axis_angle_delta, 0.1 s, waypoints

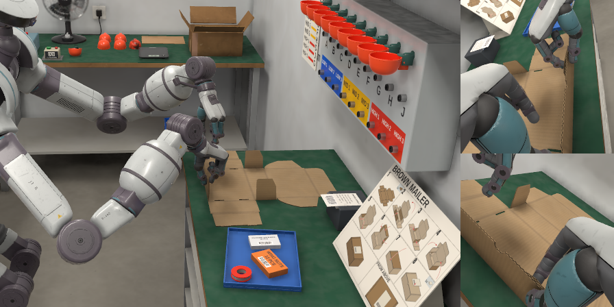R 751 -78 62, -5 13 -99, 93 37 0, 0, tips 22 42 152, 25 69 153, 9 56 79. L 767 114 121, -7 4 -100, -50 86 8, 27, tips 22 -24 153, 22 -89 155, 9 -54 93. Base. Camera 543 -1820 952, 14 90 -41, 99 -14 4

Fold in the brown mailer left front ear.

right position: 0.1 0.1 -0.3; rotation: -0.41 0.31 0.86 0.4; gripper: 0.0; thumb: 0.2 2.2 -0.8; index: 0.4 -2.1 -0.9; middle: 0.0 0.0 0.0
left position: -0.8 1.6 0.0; rotation: -0.18 0.03 0.98 5.6; gripper: 2.7; thumb: 0.0 0.1 0.0; index: 0.0 -0.3 0.0; middle: 0.0 0.0 0.1
base: 0.0 0.0 0.0
